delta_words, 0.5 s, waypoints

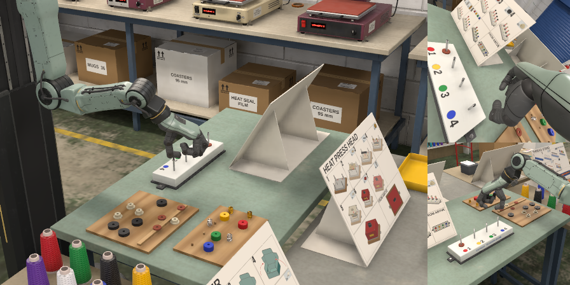R -100 888 1728, 0 100 0, 100 0 5, 17, tips 22 31 128, 23 82 130, 8 53 90, -14 49 80. Base. Camera 988, -1 43 90, 100 2 0

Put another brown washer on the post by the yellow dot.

R left 52 down 23 near 180 ccw 2 open 1t500500500i500500500m500500500r500500500 B500500500
